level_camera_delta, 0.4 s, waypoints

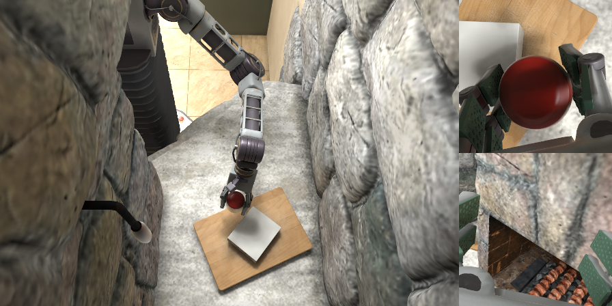R -696 539 687, 57 11 -81, -82 8 -57, 112. L 51 1112 346, -16 88 -45, -95 -2 32, 61. Camera 1245, 3 90 43, 100 -3 0

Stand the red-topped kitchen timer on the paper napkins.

R500500499500500500500 L551510434499510500490
